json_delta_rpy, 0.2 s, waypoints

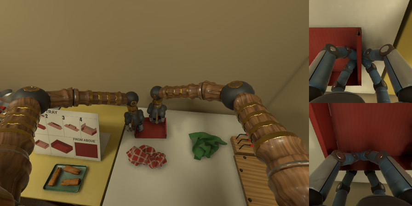R 754 38 24, 7 0 -100, 67 74 5, 4, tips 0 -11 178, 11 0 178, -2 13 178, -13 2 179. L 675 177 25, 0 0 -100, -74 67 0, 9, tips 0 12 173, 16 -5 170, 5 -16 170, -10 3 171. Base. Camera 120 8 863, 69 5 -72, 8 -100 0

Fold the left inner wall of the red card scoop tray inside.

{"right": {"position": {"x": 0.5, "y": 0.8, "z": 11.4}, "rotation": {"roll": 0.3, "pitch": -0.7, "yaw": 0.1}, "grip": 0.21, "thumb": {"thumb_x": 0.0, "thumb_y": -18.9, "thumb_z": 0.4}, "index": {"index_x": 19.8, "index_y": 0.2, "index_z": 0.4}, "middle": {"middle_x": 2.3, "middle_y": 23.0, "middle_z": -0.5}, "ring": {"ring_x": -19.8, "ring_y": -1.9, "ring_z": -0.5}}, "left": {"position": {"x": 0.1, "y": -0.3, "z": -0.2}, "rotation": {"roll": -0.5, "pitch": 0.3, "yaw": 0.0}, "grip": 0.00, "thumb": {"thumb_x": 0.0, "thumb_y": -19.3, "thumb_z": -13.7}, "index": {"index_x": -19.8, "index_y": 5.4, "index_z": -13.9}, "middle": {"middle_x": -4.6, "middle_y": 19.8, "middle_z": -14.0}, "ring": {"ring_x": 25.7, "ring_y": -3.2, "ring_z": -20.6}}}
